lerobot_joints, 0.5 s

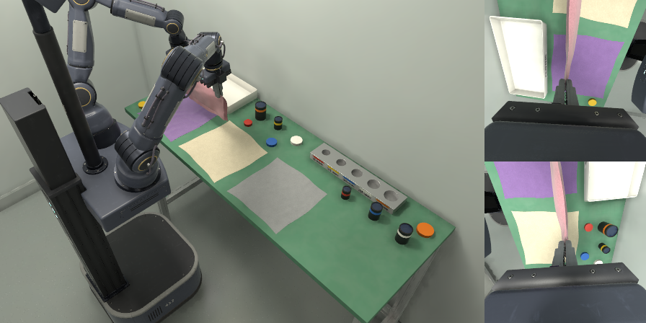R joints 0 25 28 98 -35 68 -51, 457 -118 1053, 11 0 -99, 99 3 11, 2. L joints -16 26 14 97 -30 65 -46, 452 79 1053, 11 0 -99, -99 -3 -11, 2. Torso joints 530. Base. Camera -301 -1152 2002, 45 54 -72, 75 -66 -2
{"right_j1.pos": 0.1, "right_j2.pos": 24.6, "right_j3.pos": 28.0, "right_j4.pos": 97.9, "right_j5.pos": -34.8, "right_j6.pos": 67.7, "right_j7.pos": -51.0, "right_grip.pos": 2, "left_j1.pos": -16.2, "left_j2.pos": 25.6, "left_j3.pos": 13.6, "left_j4.pos": 97.0, "left_j5.pos": -29.7, "left_j6.pos": 65.3, "left_j7.pos": -46.3, "left_grip.pos": 2, "t1.pos": 530.0, "forward.pos": 0.0, "left.pos": 0.0, "turn_left.pos": 0.0}

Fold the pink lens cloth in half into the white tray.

{"right_j1.pos": -8.7, "right_j2.pos": 32.8, "right_j3.pos": 26.7, "right_j4.pos": 89.8, "right_j5.pos": -41.2, "right_j6.pos": 66.6, "right_j7.pos": -43.4, "right_grip.pos": 0, "left_j1.pos": -9.2, "left_j2.pos": 23.3, "left_j3.pos": 11.2, "left_j4.pos": 95.7, "left_j5.pos": -32.0, "left_j6.pos": 60.4, "left_j7.pos": -54.9, "left_grip.pos": 0, "t1.pos": 530.0, "forward.pos": 0.0, "left.pos": 0.2, "turn_left.pos": 0.0}
